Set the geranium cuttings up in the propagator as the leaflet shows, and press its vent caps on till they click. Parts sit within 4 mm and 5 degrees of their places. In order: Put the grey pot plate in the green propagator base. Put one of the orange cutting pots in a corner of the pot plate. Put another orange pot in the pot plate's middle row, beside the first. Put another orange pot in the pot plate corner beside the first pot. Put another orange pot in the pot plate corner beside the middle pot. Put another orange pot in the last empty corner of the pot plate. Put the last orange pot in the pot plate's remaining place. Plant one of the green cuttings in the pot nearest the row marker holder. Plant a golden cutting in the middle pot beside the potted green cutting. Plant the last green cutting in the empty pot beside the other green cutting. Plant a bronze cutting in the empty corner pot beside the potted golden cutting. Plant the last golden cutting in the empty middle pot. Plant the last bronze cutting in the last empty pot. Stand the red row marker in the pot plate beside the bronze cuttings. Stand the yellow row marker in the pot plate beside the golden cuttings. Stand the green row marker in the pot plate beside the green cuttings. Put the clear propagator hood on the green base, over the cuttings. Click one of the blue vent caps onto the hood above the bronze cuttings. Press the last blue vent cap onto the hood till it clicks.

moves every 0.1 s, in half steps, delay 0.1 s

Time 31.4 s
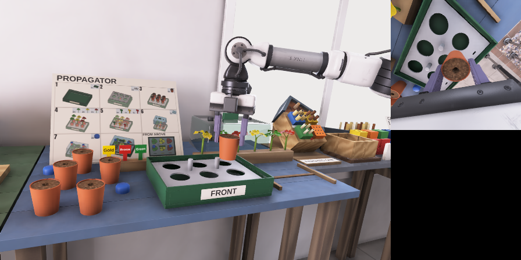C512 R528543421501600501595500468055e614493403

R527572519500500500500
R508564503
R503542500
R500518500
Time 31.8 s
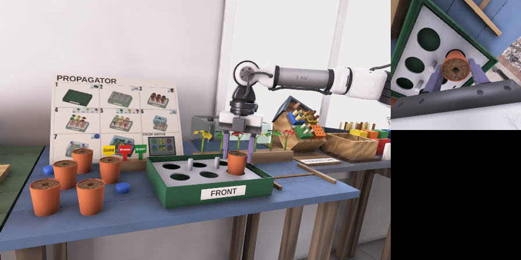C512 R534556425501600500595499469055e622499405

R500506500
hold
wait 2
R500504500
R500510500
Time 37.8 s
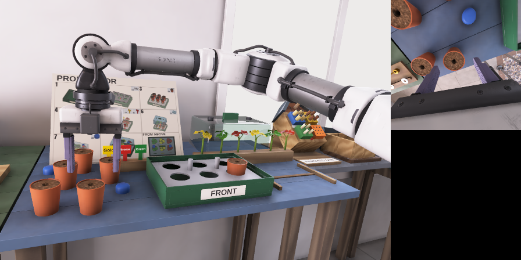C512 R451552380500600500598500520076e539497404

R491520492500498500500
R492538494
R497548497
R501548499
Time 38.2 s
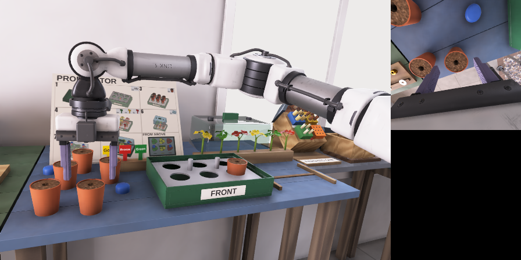C512 R450557379500600500598500521076e537499403

R500536500500500500460
R500520500500500500460
R500510500500500500460
hold
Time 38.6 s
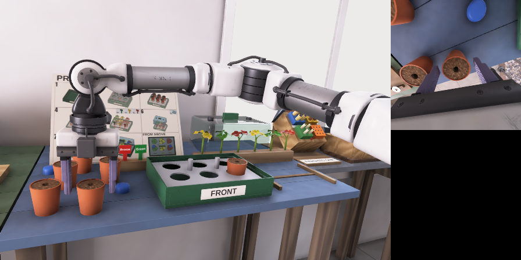C512 R450564379500600500598500521060e537502404

R500500500500500500460
R500500500500500500490
R500500500500500500490
R500500500500500500490
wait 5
R500484500
R503464503
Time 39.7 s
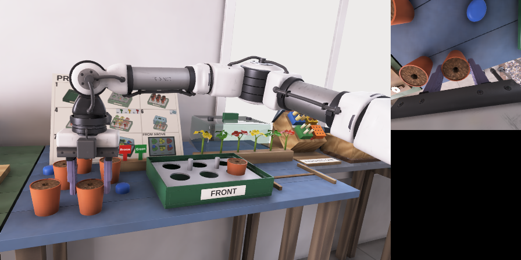C512 R450564379500600500598500521054e537502404

R515436511
R533420522
R559428536
R581454549
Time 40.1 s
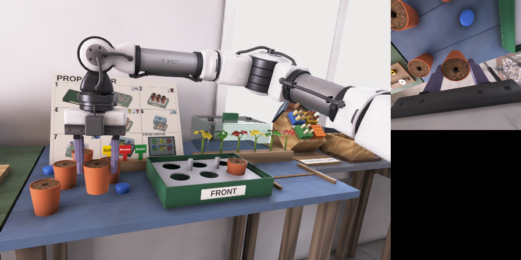C512 R454551382500600500598500521054e540497405

R596480557
R598490560
R598496560
R600498558
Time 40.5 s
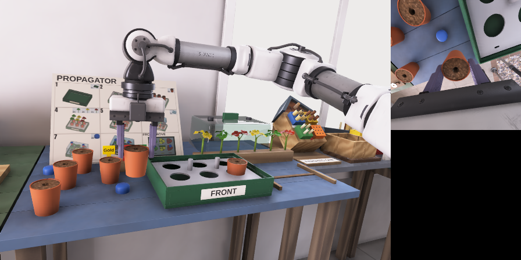C512 R473547393500600500598500521054e559493411

R600498558
R600498561500500500500
R598498560
R598498560
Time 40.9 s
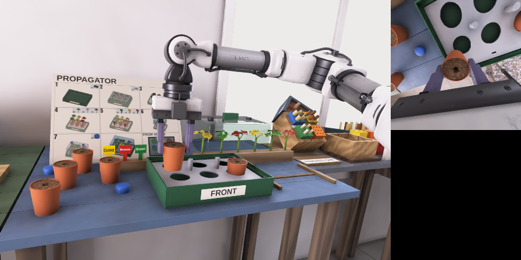C512 R493546405500600501598500521054e580494415

R596498557
R588502553
R562514536
R534524520
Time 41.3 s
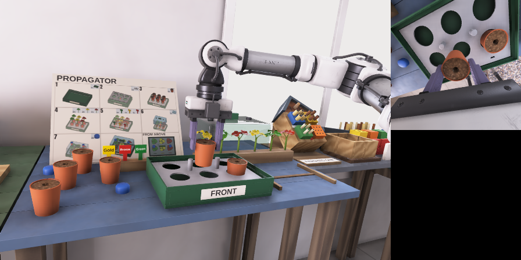C512 R513547416500600500598500521054e603496413

R511520506500500500500
hold
R500500500
hold
hold
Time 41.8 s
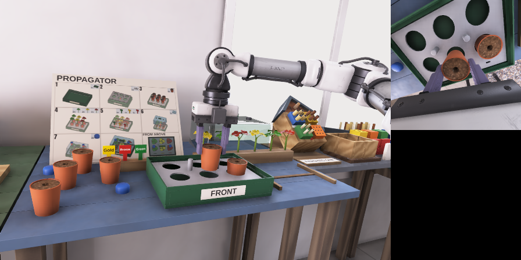C512 R515550417500600500598500521054e605497413

R501512499
R501526499
R501540499
R501546499
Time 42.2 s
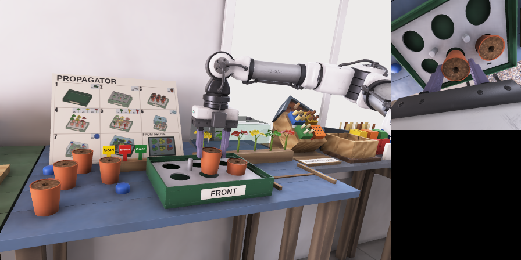C512 R515553417500600500598500521054e605499413

R500540497
R500530500
R500514500
R500506500500500500512
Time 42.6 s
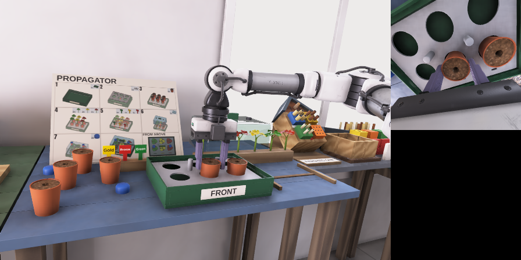C512 R515561417500600500598500521054e605502414

hold
hold
hold
R500498500
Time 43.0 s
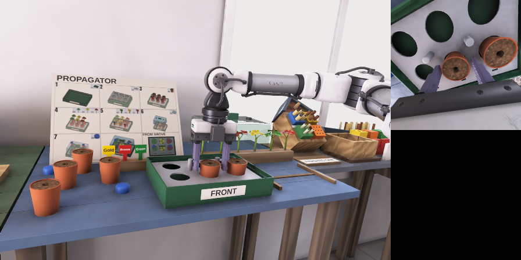C512 R515561417500600500598500521066e605503414

R500486500
R499468501500500500510
R496440501
R486420502
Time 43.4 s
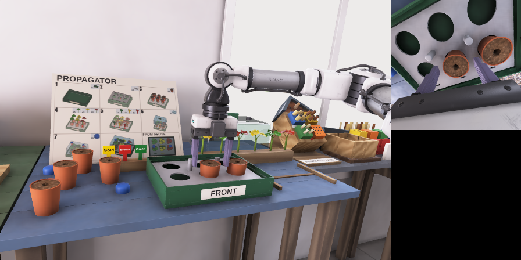C512 R515555417500600500598500521076e605500413

R457424500
R428444503
R405476504
R395502505
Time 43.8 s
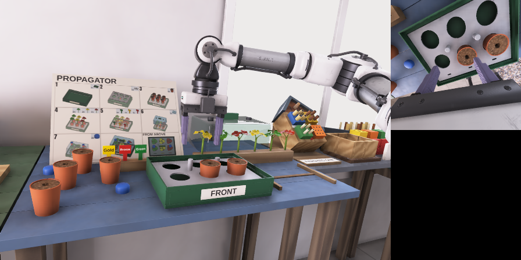C512 R505543417500600500598500521076e597494414

R392518505
R391522503
R391522503500500500500
R392524505
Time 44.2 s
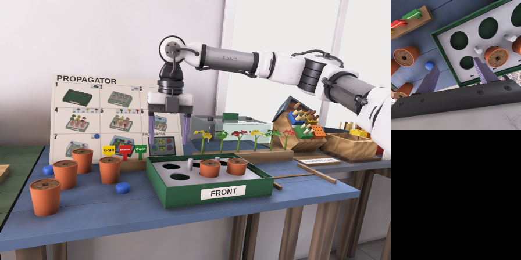C512 R483546418500600500598500521076e576495415

R392524505
R394524504501502501500
R396522504
R402522504
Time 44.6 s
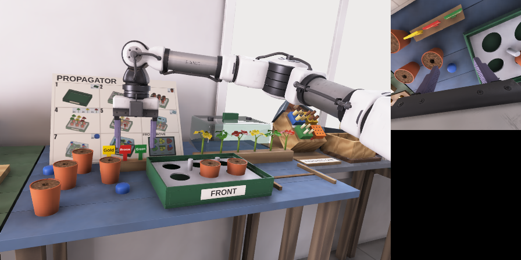C512 R462550419500600499598500520076e554499411

R425518505
R450512504
R477506504
hold
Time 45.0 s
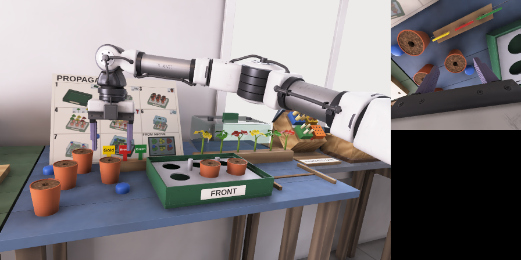C512 R448552420500600499598500520076e537502404

hold
R500500500
hold
R502504493
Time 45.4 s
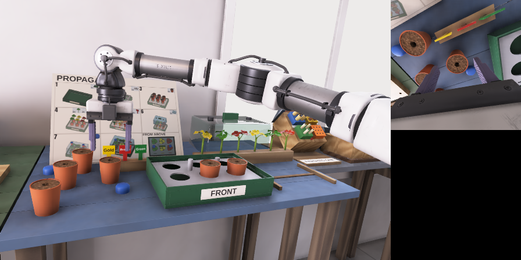C512 R448553420500600500598500520076e536502404

R505508485
R507522483
R503538489
R500548497
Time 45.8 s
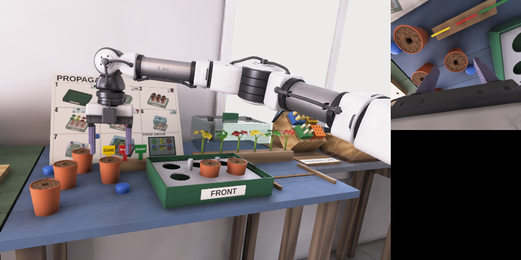C512 R448556417500600500598500520076e538503405

R499542499
R500528500501500499460
R500514500500500500460
R500506500500500500460
